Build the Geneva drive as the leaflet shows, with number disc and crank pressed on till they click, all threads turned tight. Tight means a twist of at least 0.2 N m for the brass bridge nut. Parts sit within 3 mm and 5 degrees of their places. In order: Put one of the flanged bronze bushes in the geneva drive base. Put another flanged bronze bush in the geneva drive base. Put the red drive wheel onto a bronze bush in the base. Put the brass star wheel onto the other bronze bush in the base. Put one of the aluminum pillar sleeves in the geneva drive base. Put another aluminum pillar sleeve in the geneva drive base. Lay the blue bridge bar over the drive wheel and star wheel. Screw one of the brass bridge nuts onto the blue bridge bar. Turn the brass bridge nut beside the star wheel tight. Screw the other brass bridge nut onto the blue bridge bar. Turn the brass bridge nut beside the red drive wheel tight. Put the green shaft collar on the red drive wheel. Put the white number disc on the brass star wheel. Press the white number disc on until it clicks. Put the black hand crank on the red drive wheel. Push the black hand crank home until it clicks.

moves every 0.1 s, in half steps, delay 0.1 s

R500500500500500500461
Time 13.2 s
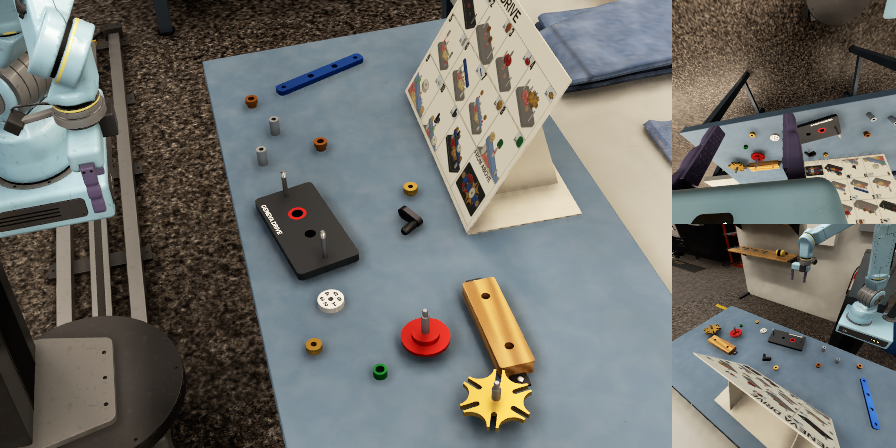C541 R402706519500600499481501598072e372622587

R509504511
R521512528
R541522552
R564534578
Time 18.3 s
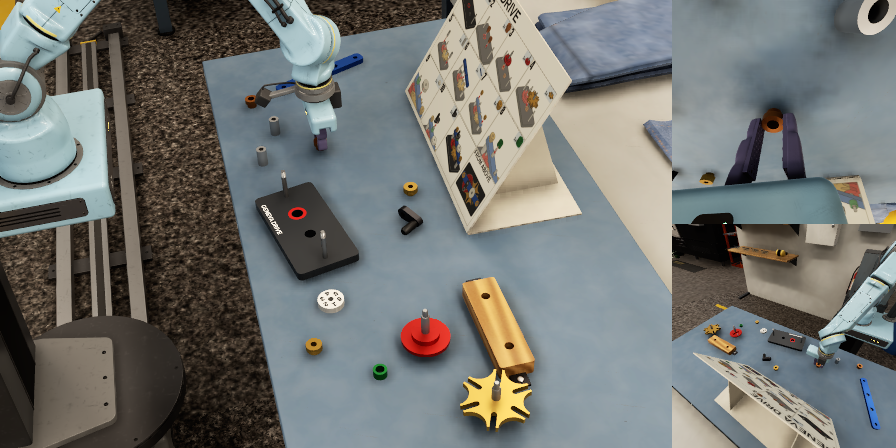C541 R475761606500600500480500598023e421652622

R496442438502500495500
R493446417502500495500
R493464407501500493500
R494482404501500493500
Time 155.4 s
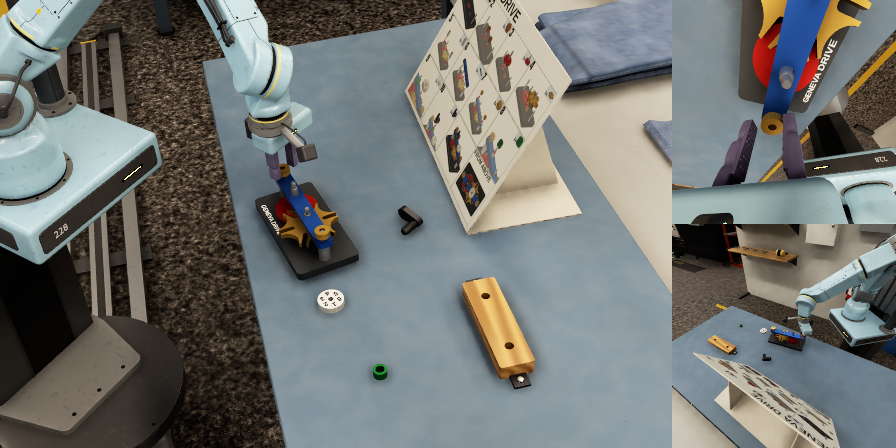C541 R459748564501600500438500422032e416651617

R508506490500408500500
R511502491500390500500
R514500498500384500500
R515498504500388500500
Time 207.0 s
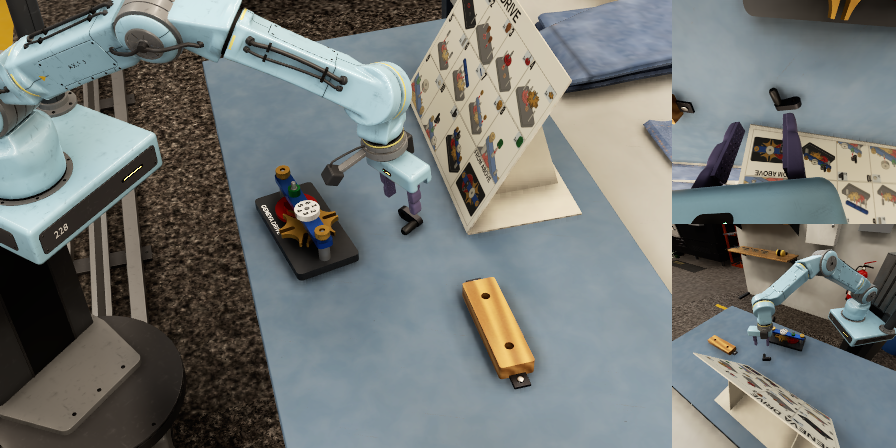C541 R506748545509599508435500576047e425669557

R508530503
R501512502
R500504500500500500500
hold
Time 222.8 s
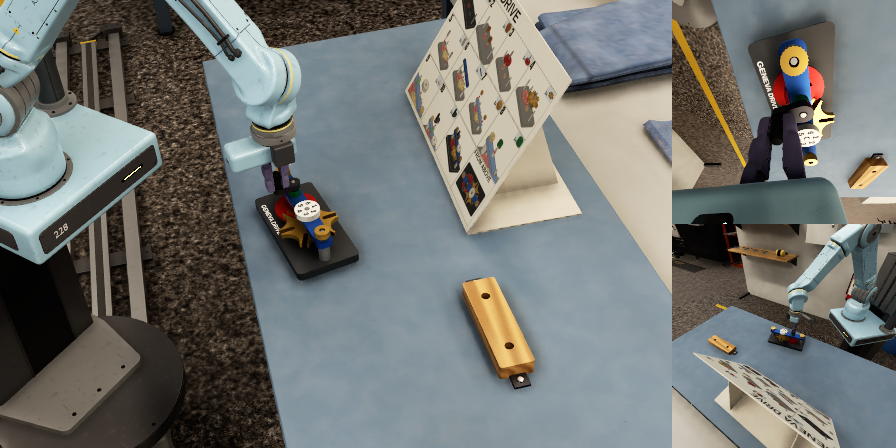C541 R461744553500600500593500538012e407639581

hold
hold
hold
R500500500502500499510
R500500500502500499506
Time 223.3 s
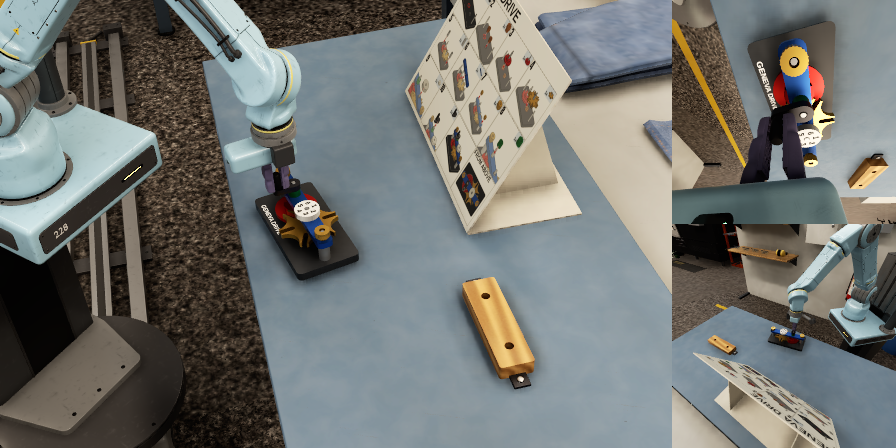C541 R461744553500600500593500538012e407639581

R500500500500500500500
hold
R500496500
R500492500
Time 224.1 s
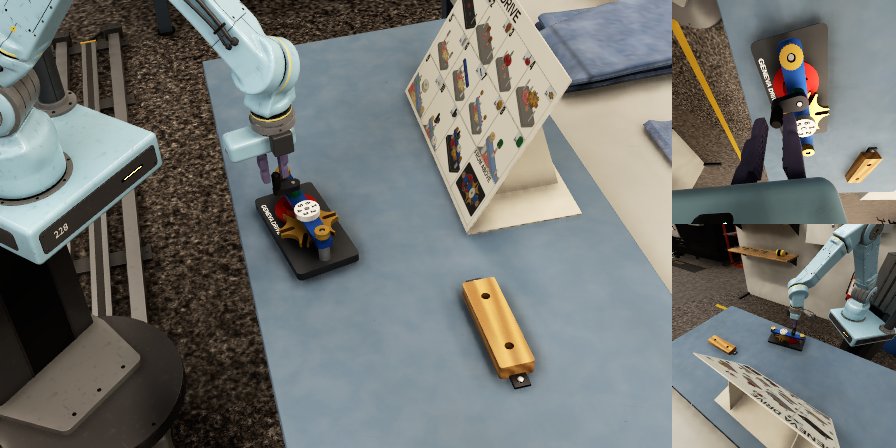C541 R461737553501600500593499538019e404637582

R500476500
hold
hold
hold
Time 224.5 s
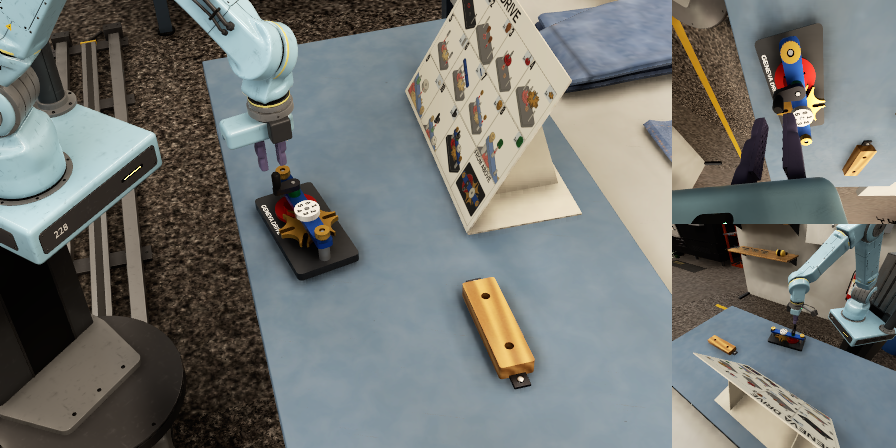C541 R461733553501600500593499538019e401635583

hold
R488492503500500500540
R475480509500500500540
R455464516500500500540
R439452521500500500540
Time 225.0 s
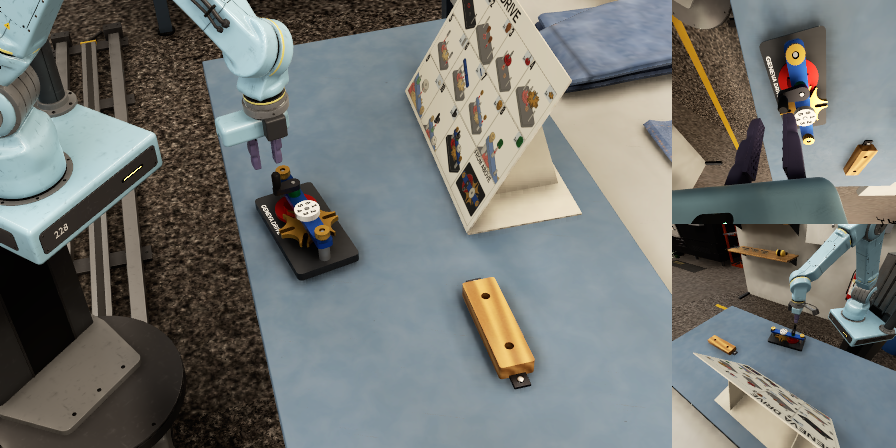C541 R459731554501600500593499538028e399633583

R431448522500500500531
R432448524
R449462519
R467474510
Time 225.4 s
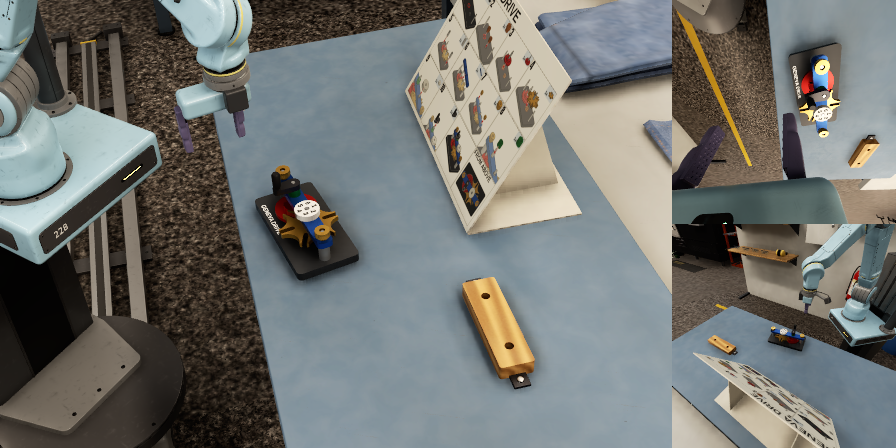C541 R445720558501600500593499538072e382624587

R486488504
hold
hold
hold
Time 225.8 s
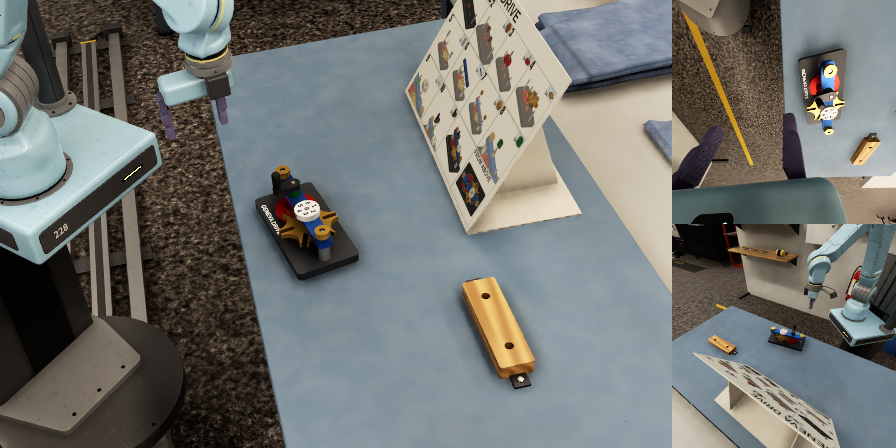C541 R440716560501600500593499538072e377622588

hold
hold
hold
hold
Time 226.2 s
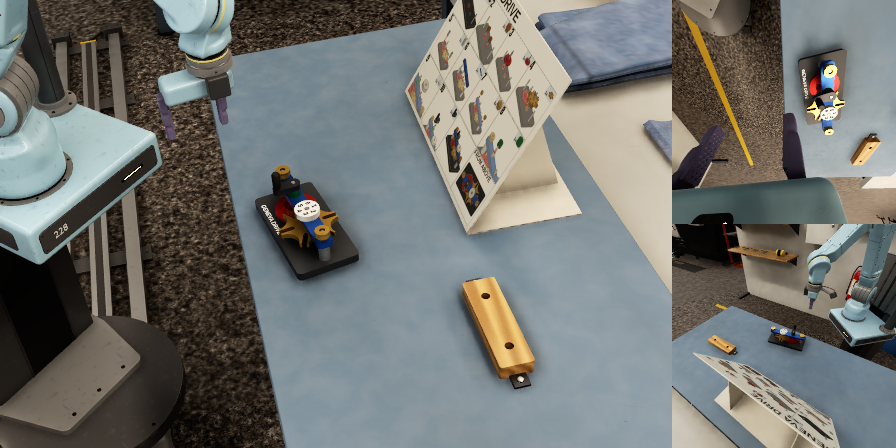C541 R440717560501600500593499538072e377622588

hold
hold
hold
hold
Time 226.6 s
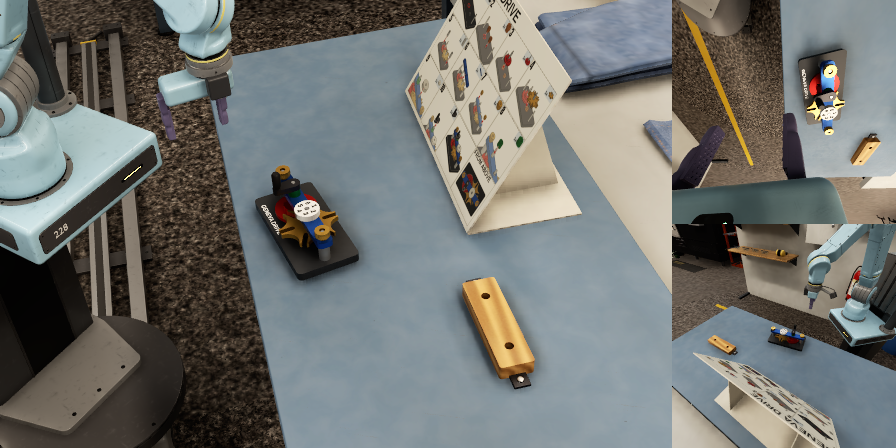C541 R440717560501600500593499538072e377622588

done
